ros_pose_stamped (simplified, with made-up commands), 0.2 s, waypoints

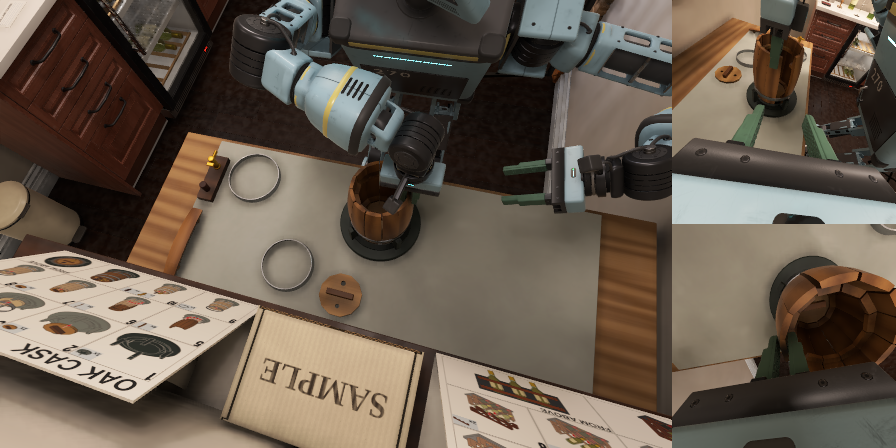R 453 59 213, -2 2 -100, 0 -100 -2, 13. L 405 243 252, 6 -88 -48, -100 -7 0, 54. Base. Camera 790 72 929, -31 -19 -93, -27 96 -11
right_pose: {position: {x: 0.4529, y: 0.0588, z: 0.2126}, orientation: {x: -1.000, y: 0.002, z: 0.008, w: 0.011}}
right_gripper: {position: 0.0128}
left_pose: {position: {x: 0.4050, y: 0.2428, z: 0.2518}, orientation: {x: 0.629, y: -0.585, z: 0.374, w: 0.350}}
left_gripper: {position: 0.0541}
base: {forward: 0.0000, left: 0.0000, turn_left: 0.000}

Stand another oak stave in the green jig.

right_pose: {position: {x: 0.4531, y: 0.0587, z: 0.2126}, orientation: {x: -1.000, y: 0.002, z: 0.007, w: 0.010}}
right_gripper: {position: 0.0238}
base: {forward: 0.0001, left: 0.0000, turn_left: 0.000}
